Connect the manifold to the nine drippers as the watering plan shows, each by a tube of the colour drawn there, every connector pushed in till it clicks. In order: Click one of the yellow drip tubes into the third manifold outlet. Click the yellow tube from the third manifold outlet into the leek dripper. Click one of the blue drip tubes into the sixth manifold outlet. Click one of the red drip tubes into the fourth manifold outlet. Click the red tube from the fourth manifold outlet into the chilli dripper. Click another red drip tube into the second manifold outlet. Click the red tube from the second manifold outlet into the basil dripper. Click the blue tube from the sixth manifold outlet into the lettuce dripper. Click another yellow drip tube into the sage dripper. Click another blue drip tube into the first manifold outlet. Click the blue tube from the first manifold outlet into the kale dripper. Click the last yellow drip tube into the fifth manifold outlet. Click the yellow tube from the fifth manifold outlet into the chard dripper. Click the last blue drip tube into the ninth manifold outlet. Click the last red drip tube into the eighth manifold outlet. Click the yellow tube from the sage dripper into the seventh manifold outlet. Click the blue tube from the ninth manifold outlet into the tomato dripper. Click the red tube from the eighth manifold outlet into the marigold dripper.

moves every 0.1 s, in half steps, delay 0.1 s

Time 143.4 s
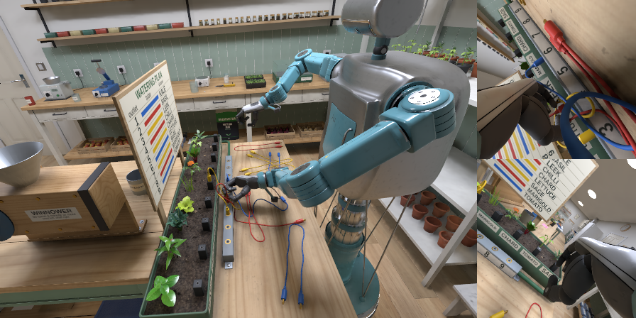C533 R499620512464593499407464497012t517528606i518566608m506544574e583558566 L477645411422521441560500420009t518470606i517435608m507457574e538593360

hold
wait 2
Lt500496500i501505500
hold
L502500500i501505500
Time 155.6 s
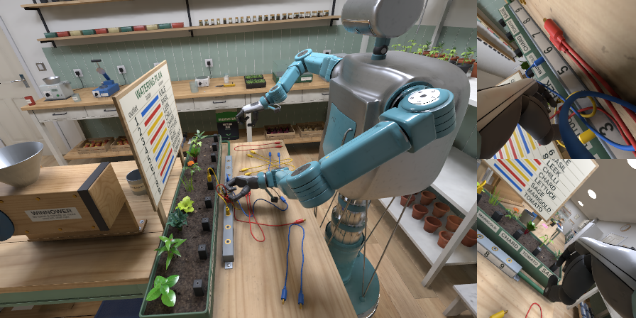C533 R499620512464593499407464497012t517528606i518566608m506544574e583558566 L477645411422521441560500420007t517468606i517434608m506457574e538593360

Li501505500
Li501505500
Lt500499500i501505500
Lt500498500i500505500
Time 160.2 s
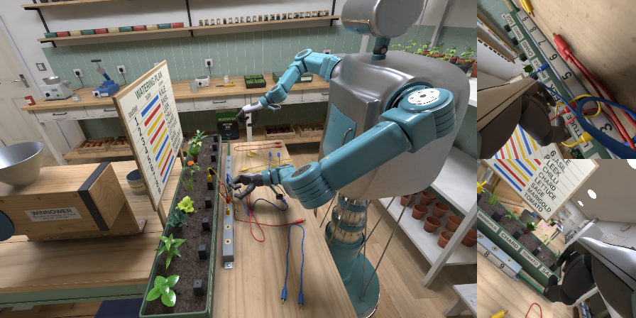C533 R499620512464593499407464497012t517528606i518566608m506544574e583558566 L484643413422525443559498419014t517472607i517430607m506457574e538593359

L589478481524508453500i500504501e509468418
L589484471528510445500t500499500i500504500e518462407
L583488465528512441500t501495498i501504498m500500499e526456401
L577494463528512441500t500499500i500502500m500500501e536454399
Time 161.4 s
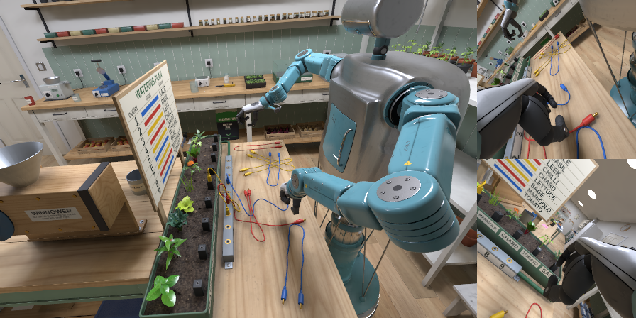C533 R499619512464593499407464497012t517528606i518566608m506544574e583558566 L536648393503600498529497404010t518471606i518435608m506457575e559567311

L521544483511502476500e506520500
L512536492507502486500e500522504
L504520498
hold
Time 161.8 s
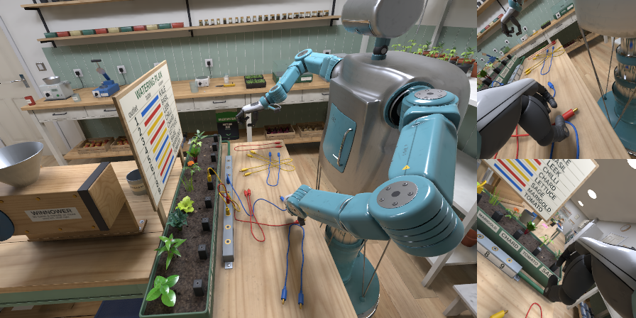C533 R499620512464593499407464497012t517528606i518566608m506544574e583558566 L541657391518598505527500404010t518471607i518435608m506457575e560569311

hold
L508500500
L516500503500500498500
L524506507
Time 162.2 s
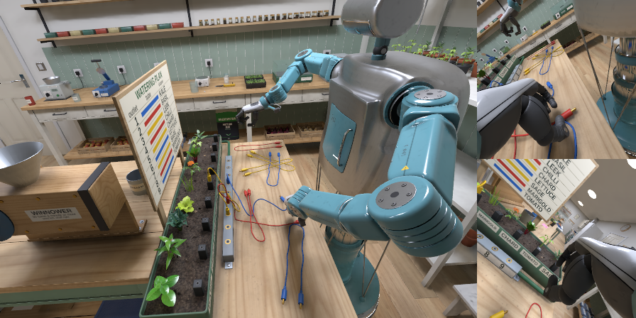C533 R499619512464593499407464497012t517528606i518566608m506544574e583558566 L542657391518598505527500404010t518471607i518435608m506457575e561569311

L530514509
L526524507
L518530505
L508526502
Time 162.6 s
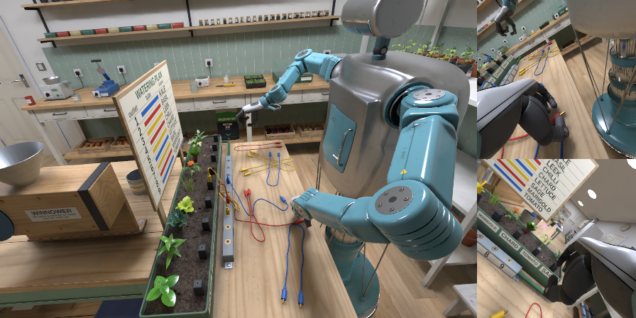C533 R499620512464593499407464497012t517528606i518566608m506544574e583558566 L547661392519598505527500404010t518471607i518435608m506457575e561573311

L502520500
L496512498
L490504496
L486500495e502502500
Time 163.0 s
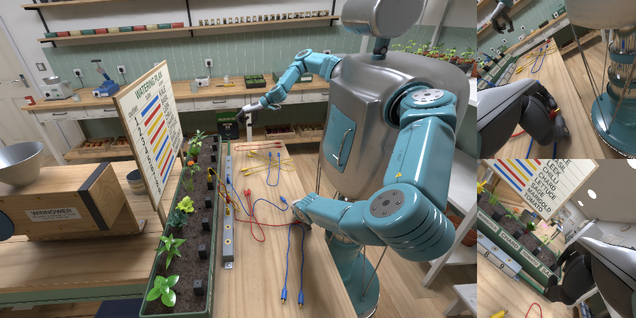C533 R499620512464593499407464497012t517528606i518566608m506544574e583558566 L547664392519598505527500404010t518471607i518435608m506457575e560574312

L486500495e506506498
L486500495
L486500495
L484500497
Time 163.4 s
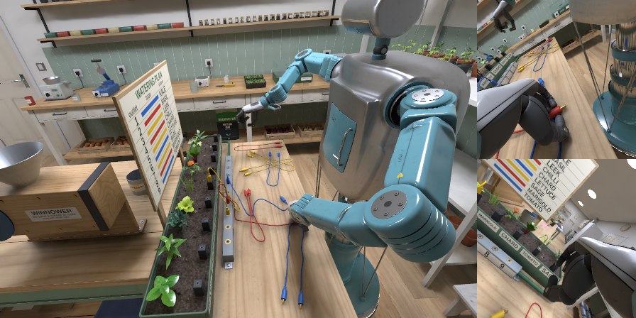C533 R499620512464593499407464497012t517528606i518566608m506544574e583558566 L544664391519598505527500404010t518471607i518435608m506457575e561574312

L486500497
L492500498
Lt500497500i500503500
Lt500495500i501505500
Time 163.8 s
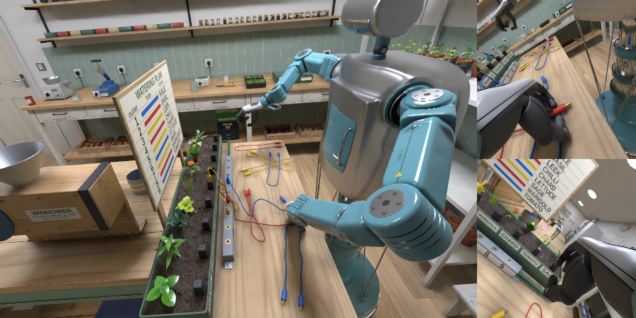C533 R499620512464593499407464497012t517528606i518566608m506544574e583558566 L542664391519598505527500404010t518471607i518435608m506457575e560574312

L502502500i501505500
Lt500497500i501505500
Lt500498500i500505500
Lt500499498i500504498m500500499
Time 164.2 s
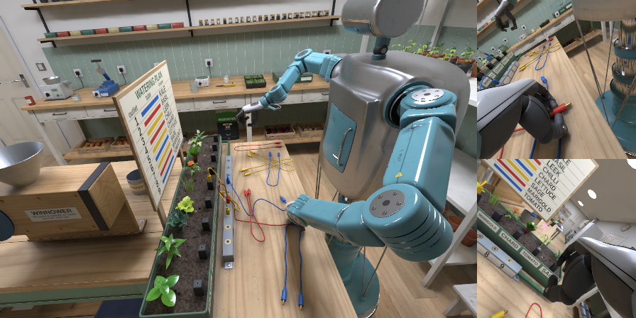C533 R499620512464593499407464497012t517528606i518566608m506544574e583558566 L542664391519598505527500404003t518467607i519441608m506457575e560574312

Lt501491495i502511494m500500497
Lt502484490i504516489
Lt502482490i503517489m500500497
L500496500t502485493i503515492m500500497
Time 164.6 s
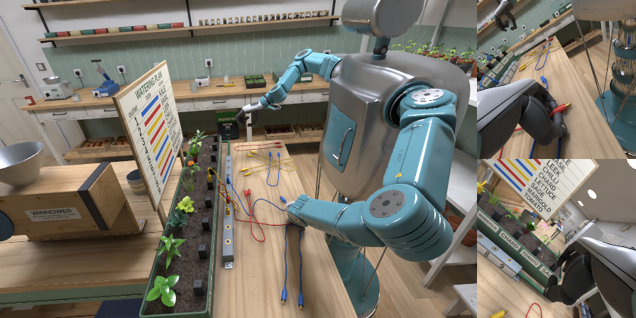C533 R499620512464593499407464497012t517528606i518566608m506544574e583558566 L542664391519598505527500404001t518466605i519443607m506457572e560575312

L498480500t501490496i502511494m500500497
L494460496498498504500m500500497
L484436491492494512500t501489495m500500497
L474420489485490517500m500500497
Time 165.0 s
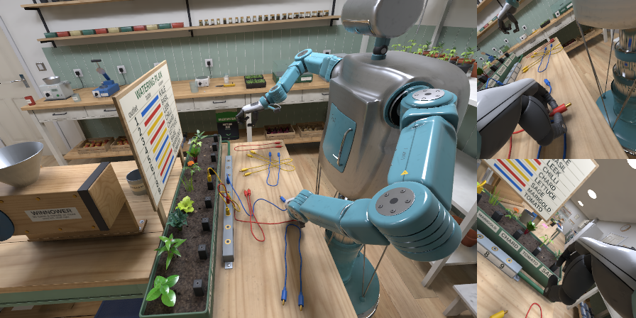C533 R499620512464593499407464497012t517528606i518566608m506544574e583558566 L541659390517599504528499404001t518466606i518443608m506457568e561572311

L459410482479486525500t502487493i503513492m500500497
L443410472475482533500t502485492i503515491m500500497
L431420465471478537500t502483490i504517489m500499498
L425430463469478539500t502480488i504519486
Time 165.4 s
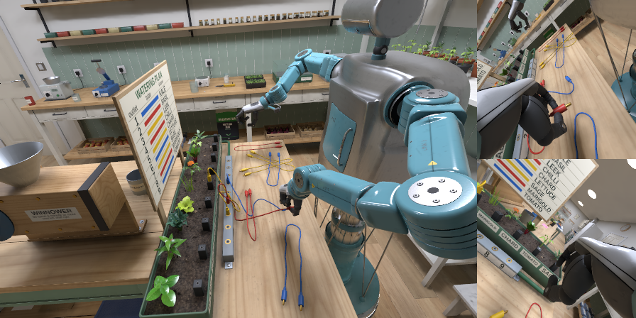C533 R499620512464593499407464497012t517528606i518566608m506544574e583558566 L530640384496599488540491409001t518465606i519443608m507456564e567564306

L421440461468478541500t503478486i505521484m500499499
L419448461468478543500t503481489i504519487e475486515
L417456459466476543500t504479487i505521485
L416464457466476543500t504477485i505523483
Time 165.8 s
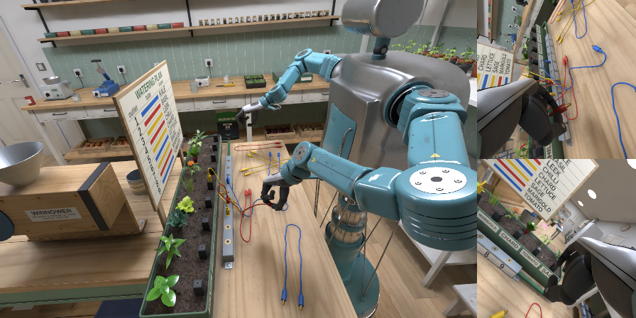C533 R499619512464593499407464497012t517528606i518566608m506544574e583558566 L513627375471589463558486420001t517465605i519443608m507455563e565561307

L414470455466478543500
L412476455464478543500
L410482453464478543500e455512536
L408490450464478543500
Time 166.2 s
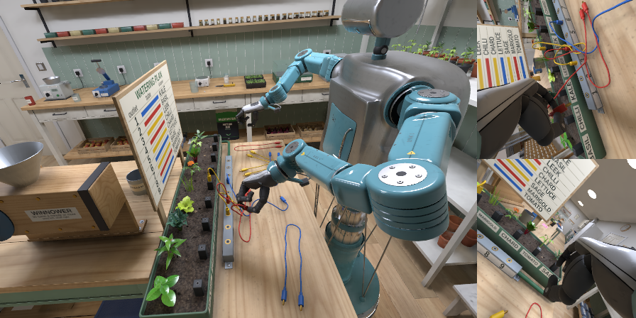C533 R499620512464593499407464497012t517528606i518566608m506544574e583558566 L493619364456565438575489435000t517465605i519443607m507455563e557562312

L404496446466478543500
L404506444469480539500
L410518447473482533500t504476484i506524482e464530545
L424532455477486527500
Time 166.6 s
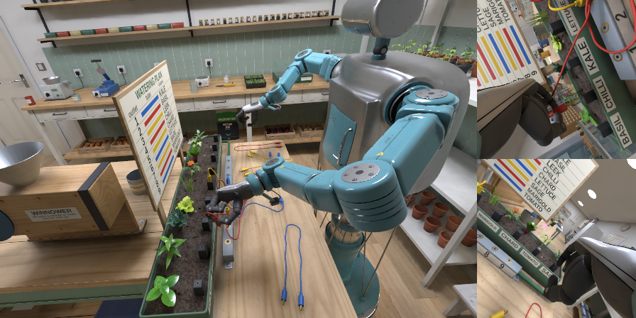C533 R499619512464593499407464497012t517528606i518566608m506544574e583558566 L473617352453534419586500450000t517465605i519443608m507455563e548567320

L449540468483492517500
L475542481492496508500
L490528492
L498514496498500500500t503479487i505521485m500499499
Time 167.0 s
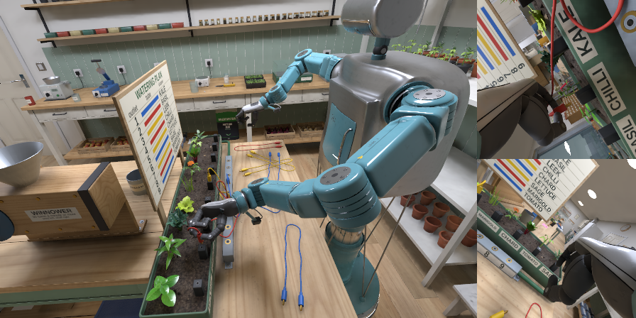C533 R499620512464593499407464497012t517528606i518566608m506544574e583558566 L463624346455521413589506455000t517465605i519443608m507455563e544574328

L500504500t503482490i504518488m500499498
Lt502486493i503515492m500499498
Lt502488494i503513493m500500499
L500502500502500502500t501490495i502512494
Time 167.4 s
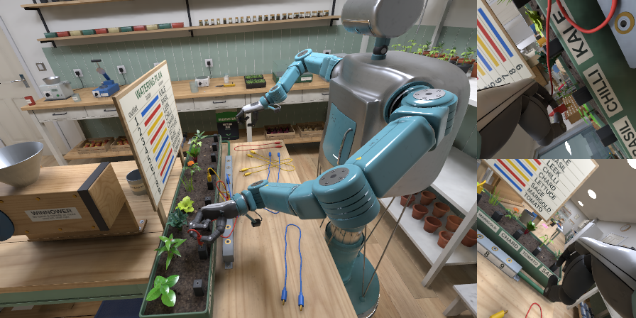C533 R499620512464593499407464497012t517528606i518566608m506544574e583558566 L463625346454520413589506455001t517465606i518443608m507454561e543575329

L500506500502500506500t501491496i502511494m500501501
L500510500502500506500t501492497i502510495
L500510500i502509495m500500501
L498508500
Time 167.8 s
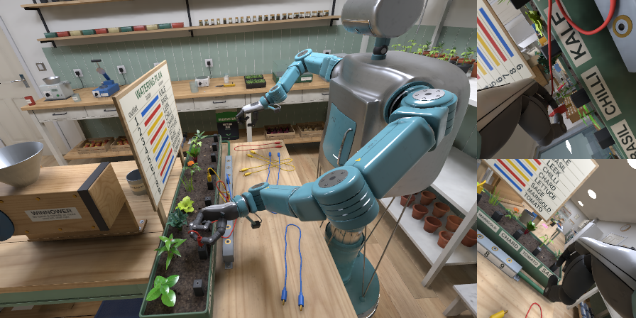C533 R499620512464593499407464497012t517528606i518566608m506544574e583558566 L463626346454520414589509455002t517466606i518443609m507455562e544576329

L498508500t501492497
L500508500t501493497i501508496
hold
hold
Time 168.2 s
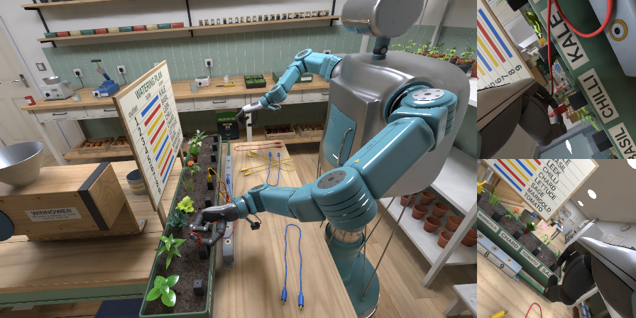C533 R499620512464593499407464497012t517528606i518566608m506544574e583558566 L463627347454520414589510455002t517466607i518443609m507455562e543577330

L502508500t502492496i502509495
L502516500t502487493i503513492m500501501
L502522500500500498500t503481489i504518487m500501502
L502526500500500496500t504477486i505522484m500500501
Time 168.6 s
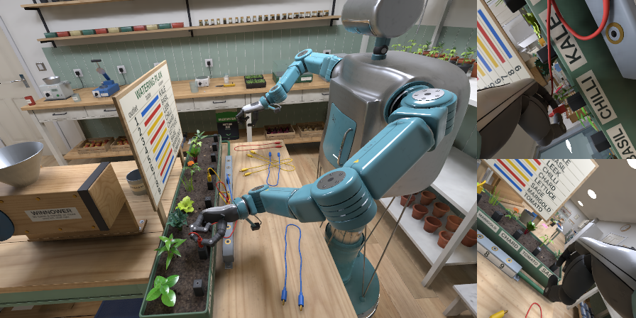C533 R499619512464593499407464497012t517528606i518566608m506544574e583558566 L463628347454519414589510455001t516465606i518443608m507455563e543578330

L502524498500500496500t505476485i506524482
L504528498t506476484i506525481
L506532498500502494500e498506506
L506534498m500500499
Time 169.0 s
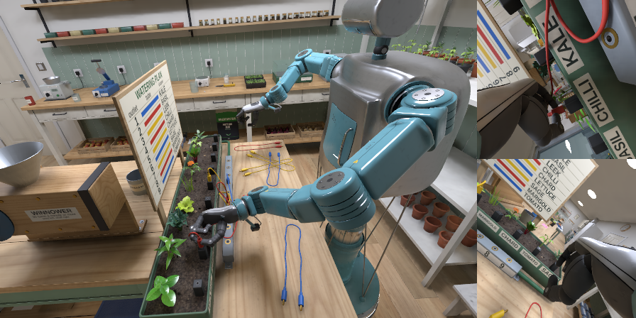C533 R499619512464593499407464497012t517528606i518566608m506544574e583558566 L463630347454520414589510455000t513464605i518443608m506455563e543579331

hold
L506528498498500494500
L504518498498500496500
L504508496500500500500
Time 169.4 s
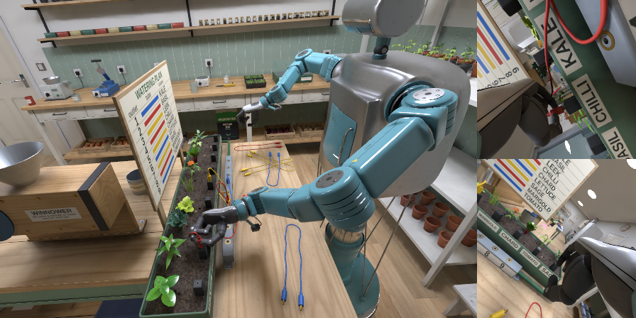C533 R499620512464593499407464497012t517528606i518566608m506544574e583558566 L463630347454520414589509455000t511463604i518443608m507455562e543578331

L502502496500500502500
L500498496
hold
L500500498
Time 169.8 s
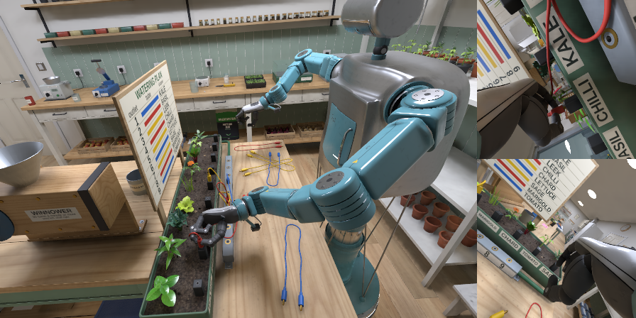C533 R499620512464593499407464497012t517528606i518566608m506544574e583558566 L463630347454520414589510455000t514463605i518443608m507455562e543578331

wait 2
Lt507479487i505523483m500500501
Lt506488494i503514491m500501505
Lt504499500i500501498m500501506
Lt504503501i500496499m500502508
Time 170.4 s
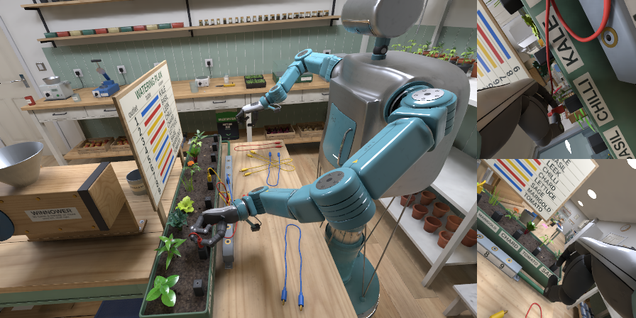C533 R499619512464593499407464497012t517528606i518566608m506544574e583558566 L463630347454520414589510455000t514464605i518443609m507456565e543578331

Lt504503501i500496499m500500505
L500500500500500502500t503503501m500499504
L500494500494500500500t501505501i499496500m500499503
L500488502486500497500t500503500i499496499
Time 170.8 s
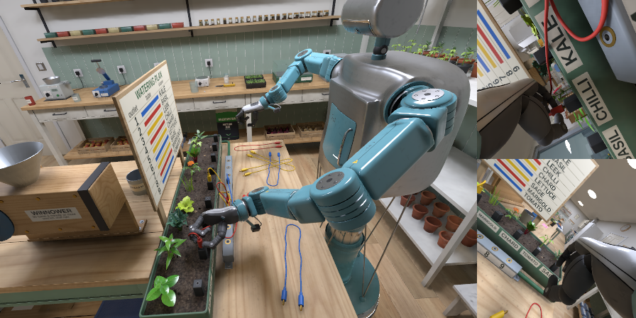C533 R499620512464593499407464497012t517528606i518566608m506544574e583558566 L463630346454520414589510455005t518467606i518438608m507456572e543578331

L500484502478502497500t499502500i499496499
L502484502476502497500
L502486502482502497500i500499501
hold
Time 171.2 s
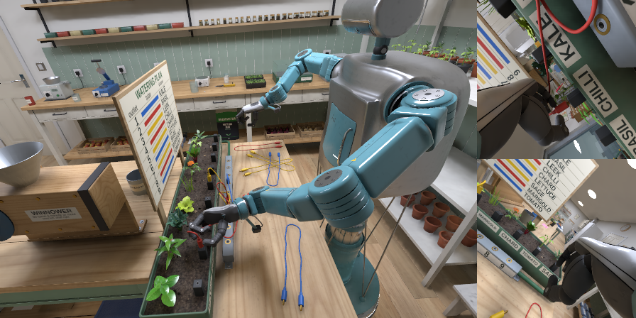C533 R499620512464593499407464497012t517528606i518566608m506544574e583558566 L464626347453507412588501453010t518471606i517434607m507456574e542577332

L500498500498500500500
Li500501500
hold
L498502500t500496500i500504500
L496502500t500495499i500503499m500500499
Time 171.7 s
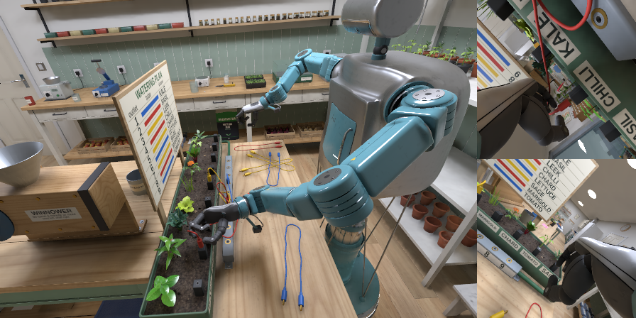C533 R499620512464593499407464497012t517528606i518566608m506544574e583558566 L464625347453506412588500453010t517471606i518435607m507456574e542577332

L496502500t500499500i500501500m500500501
Lt500498500i500504500m500500501
hold
Lt500497500i500504500
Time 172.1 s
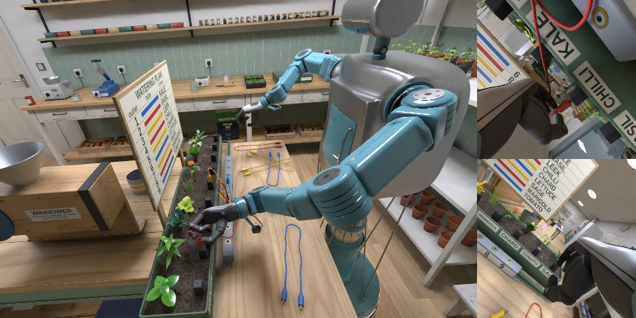C533 R499620512464593499407464497012t517528606i518566608m506544574e583558566 L463626347453506412588500453004t517467606i518439607m507456574e542577332

Lt500497500i500504500
Li500504500
Lt500498500i500505500
Lt501500500i500499500
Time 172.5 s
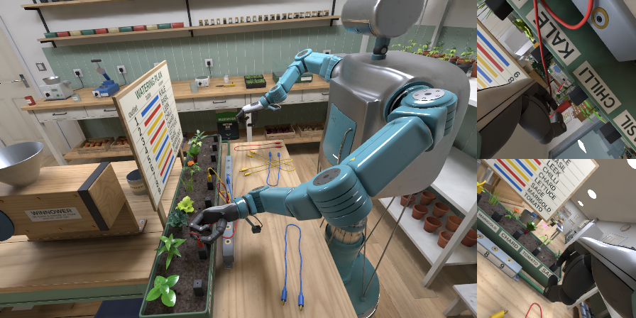C533 R499620512464593499407464497012t517528606i518566608m506544574e583558566 L463626347453506412588500453000t517464607i519444608m507456574e542577332

Lt501496497i501505497m500500498
Lt501491494i502510494m500500497
Lt501488493i502512493m500500497
Li502511494m500500497
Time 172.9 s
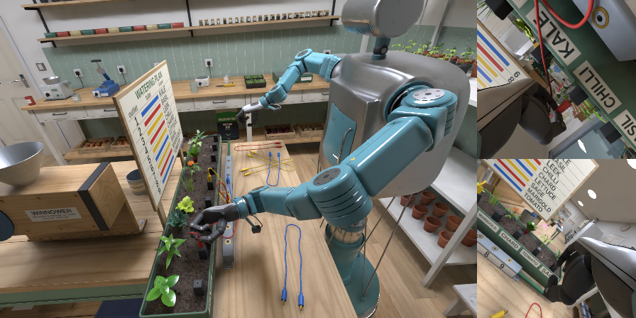C533 R499620512464593499407464497012t517528606i518566608m506544574e583558566 L463625347453506412588500453000t518463605i519446607m507456572e542577332

Lt502488493i502512493m500500497
Lt502487492i501514491m500500497
Lt502485491i502515490m500500497
Lt503484490i503515490m500500497
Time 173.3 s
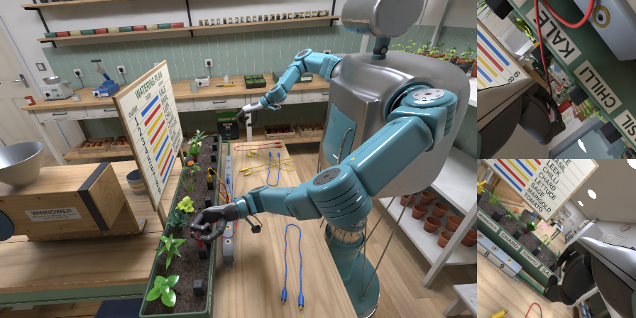C533 R499620512464593499407464497012t517528606i518566608m506544574e583558566 L463625347453506412588500453000t517462605i519446607m507456568e542577332

Lm500500497
L500506500t504482489i504517488m500500497
L502512500i504518487m500500497
L504518502t504482488m500499498
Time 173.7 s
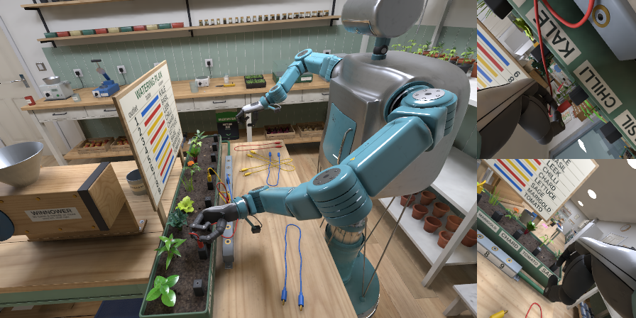C533 R499620512464593499407464497012t517528606i518566608m506544574e583558566 L463625347453505412588500453000t517461605i519446607m507456565e542577332

L504524502e496506510
L504528502
L506532502
L508534502
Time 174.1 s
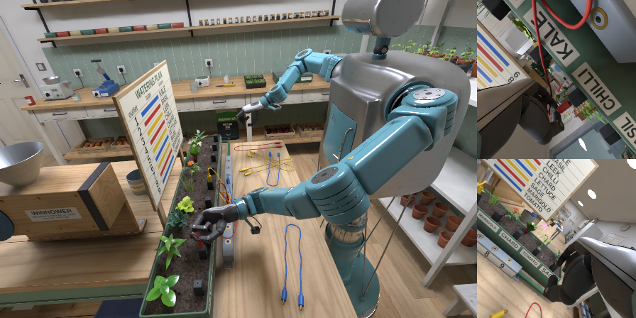C533 R499619512464593499407464497012t517528606i518566608m506544574e583558566 L463626347453505412588502453000t515461605i519446608m507455563e541577333

hold
L508532500t506481488i505520486
hold
L504520500
L504514500
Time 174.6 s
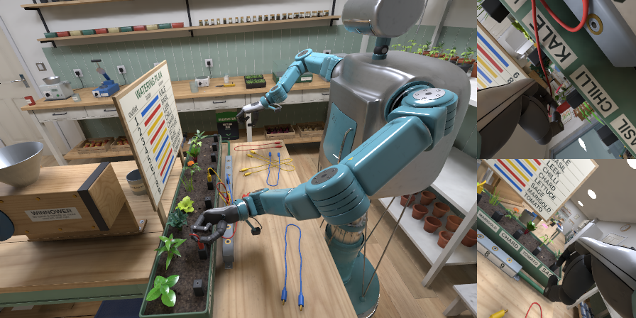C533 R499620512464593499407464497012t517528606i518566608m506544574e583558566 L463627347453505412588502453000t515461606i519446609m507455563e542578334

L502506498
L502498498
L500494498
hold
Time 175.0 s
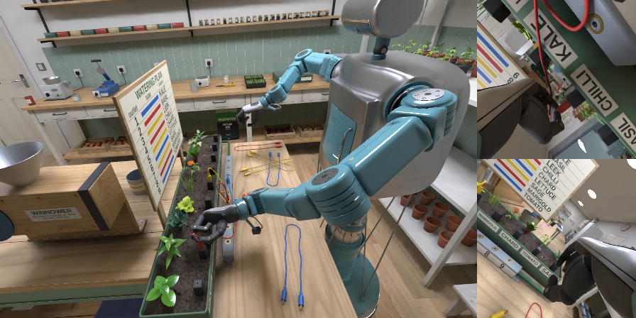C533 R499620512464593499407464497012t517528606i518566608m506544574e583558566 L463627347453506412588500453000t516461606i519446609m507455563e542578333

hold
hold
Lt503486491i503513490m500500502
Lt502497497i501502496m500503505
Lt501505500i499493499m499501509
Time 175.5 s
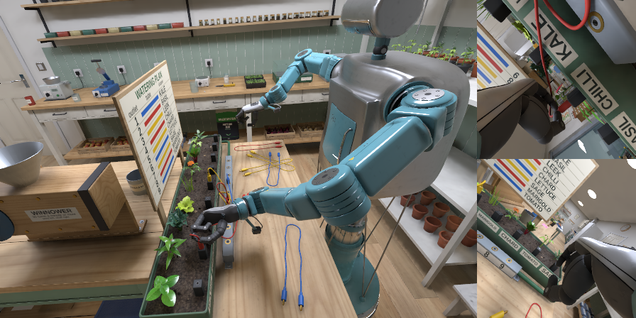C533 R499619512464593499407464497012t517528606i518566608m506544574e583558566 L463627347453506412588500453000t517461606i519447608m507455564e542577333

Lt500506501i499492500
Lt500506501i499492501m500500504
Lt500503501m500500502
Li499496501m500500502
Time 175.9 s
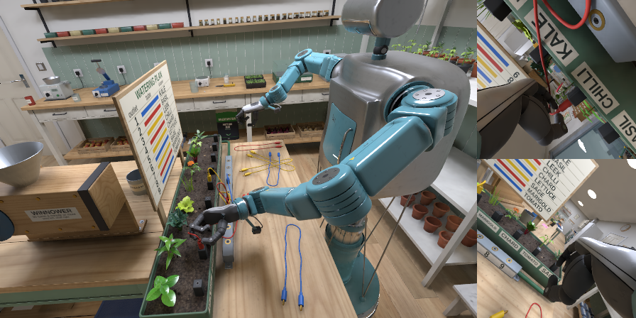C533 R499619512464593499407464497012t517528606i518566608m506544574e583558566 L463626347453506412588500453005t518468607i518438607m506457573e542577332

L502500504t500503500i499494501
L509498518500500498500t499504500i498492500
L517496537500502496500i499493500
L528490563503508484500i499495500
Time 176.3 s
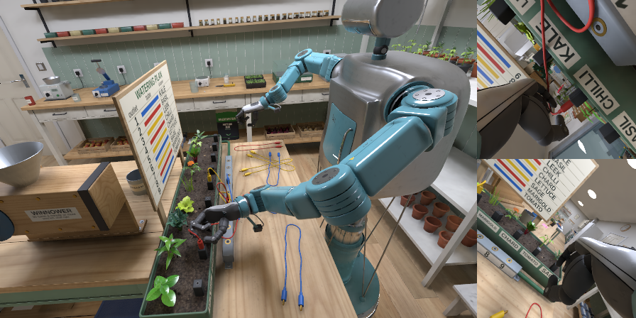C533 R499619512464593499407464497012t517528606i518566608m506544574e583558566 L465626349453506412588499453011t517471607i517433608m506457574e542577333

L539486584505512472500i499498500e488474506
L546486596505516462500i500503500e484466509
L548490602508520454500t500505500i500499500e481466515
L548492604508522448500t499510501i499494500
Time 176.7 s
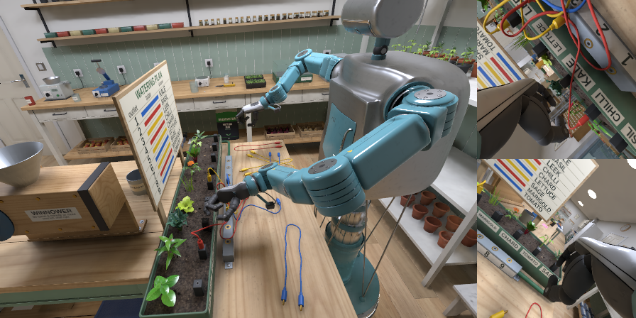C533 R499620512464593499407464497012t517528606i518566608m506544574e583558566 L473624368447520418580482443013t517472607i517431608m506457574e539573334

L546498604508524444500t498515504i498488504
L544504602510524444500t498515510i499487510
L542508602510524444500i499491509
L540514600510524444500t499505505e476480551
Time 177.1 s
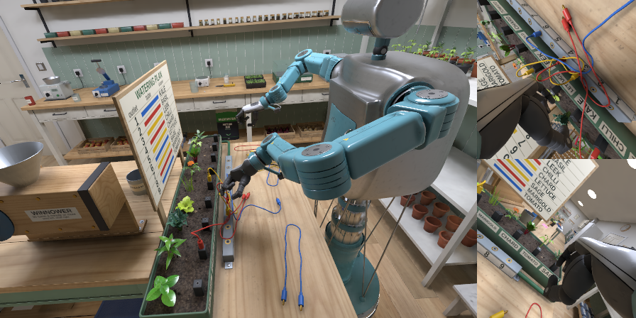C533 R499619512464593499407464497012t517528606i518566608m506544574e583558566 L483625390447547430557458429037t515489614i515417615m506457574e535567339

L538522600510524444500t499501501i500499501e478488555
L536534597508522446500t500500501
L536550593508522448500t501500500
L529562579508520454500
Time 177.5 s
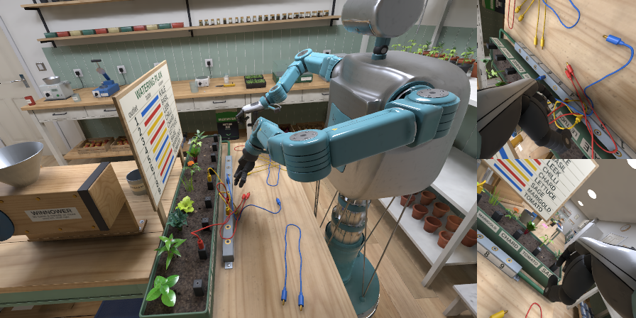C533 R499620512464593499407464497012t517528606i518566608m506544574e583558566 L491632412459570441523446419040t515491617i515415618m506457574e531566351

L522570559507516464500
L513564535505510478500
L507550514502504488500
L502528504
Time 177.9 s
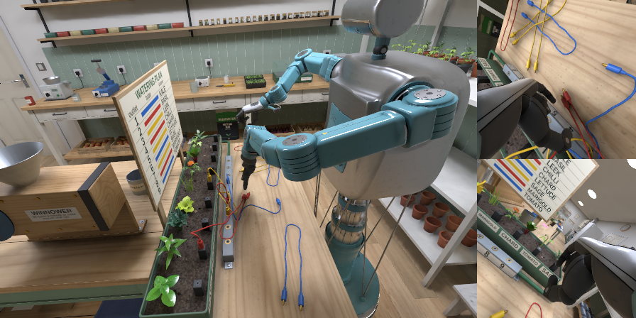C533 R499620512464593499407464497012t517528606i518566608m506544574e583558566 L496645423471580448503446416041t516492617i515415618m506457574e530574363

L500510500
hold
hold
L500510500
L500522502
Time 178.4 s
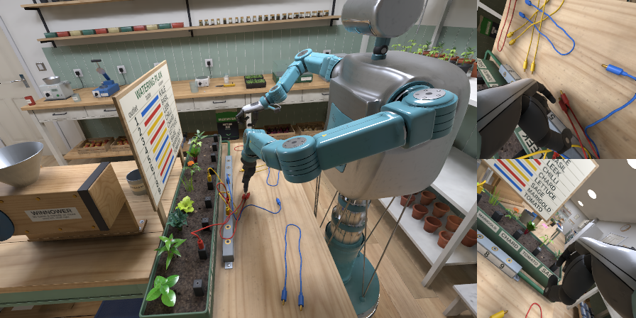C533 R499619512464593499407464497012t517528606i518566608m506544574e583558566 L496648423472581448502446416041t516492617i515415618m506457574e530576364

L502526502
L502524500
L500518500
L500512500
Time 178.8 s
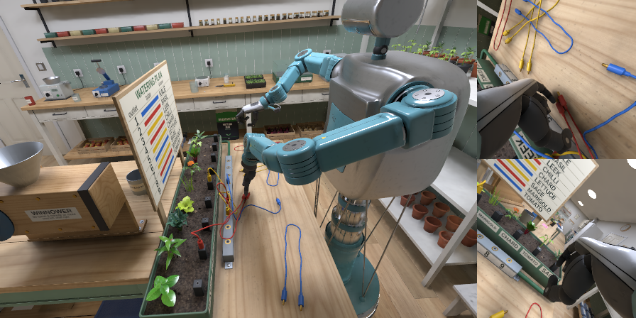C533 R499620512464593499407464497012t517528606i518566608m506544574e583558566 L496653424472581448502446416041t516492617i515415618m506457574e531579365

L506510498
L514512495
L520510491
L524504491
